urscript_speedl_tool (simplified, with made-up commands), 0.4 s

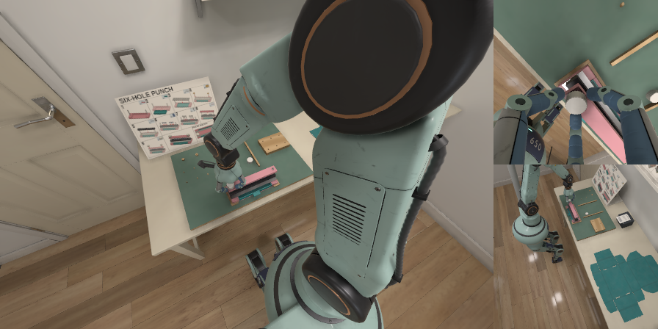R -63 570 293, 0 100 1, 65 0 76, 35, tips 0 -26 147, 22 13 147, -22 13 147. Base. Head -26 56. Camera 1469, 0 83 56, 100 0 0

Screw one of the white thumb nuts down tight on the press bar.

speedl(in_tool([0.000, 0.000, 0.000, 0.00, -0.01, -2.24]), a=5)
rq_move(191)
set_thumb([0.000, 0.000, 0.000])
set_index([0.000, 0.000, 0.000])
set_middle([0.000, 0.000, 0.000])
set_base([0.000, 0.000, 0.000])
set_head([0.00, 0.00])
